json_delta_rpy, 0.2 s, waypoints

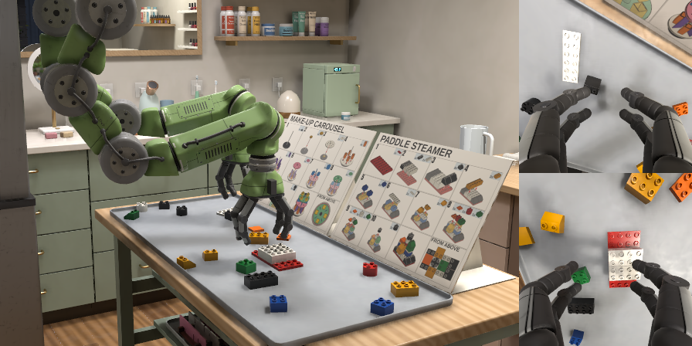R 400 -263 894, 0 1 -100, 100 -2 0, 77, tips 18 -47 146, 18 47 147, -18 46 146, -18 -46 146. L 508 58 901, 0 0 -100, 42 -91 0, 43, tips 18 29 147, 18 -30 146, -18 -30 147, -18 30 147. Base. Camera -305 -1506 1348, 48 85 -21, 87 -49 0

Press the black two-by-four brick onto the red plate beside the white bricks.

{"right": {"position": {"x": -24.6, "y": -50.6, "z": -0.7}, "rotation": {"roll": -0.4, "pitch": 0.2, "yaw": 1.8}, "thumb": {"thumb_x": 0.0, "thumb_y": 0.2, "thumb_z": 0.0}, "index": {"index_x": 0.0, "index_y": 0.4, "index_z": -0.3}, "middle": {"middle_x": 0.0, "middle_y": 0.1, "middle_z": -0.1}, "ring": {"ring_x": 0.0, "ring_y": -0.1, "ring_z": -0.1}}, "left": {"position": {"x": 0.3, "y": 0.7, "z": -0.2}, "index": {"index_x": 0.0, "index_y": -0.1, "index_z": -0.1}, "middle": {"middle_x": 0.0, "middle_y": 0.1, "middle_z": 0.1}, "ring": {"ring_x": 0.0, "ring_y": -0.1, "ring_z": 0.1}}, "base": {"forward": -0.1, "left": 0.1, "turn_left": 0.0}}
